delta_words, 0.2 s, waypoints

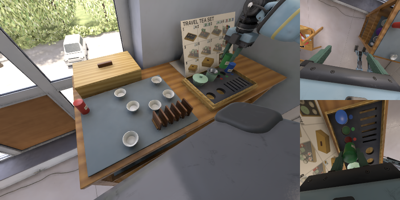R 403 294 523, 0 100 -2, 46 -2 -89, 38. L -487 148 7, 0 100 0, 87 0 50, 110. Base. Head -30 51. Camera 441, 0 78 63, 100 0 0

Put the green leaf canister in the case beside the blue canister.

R right 33 down 23 away 23 tipaway 1 ccw 4 close 37 L right 0 B500500500 E502500
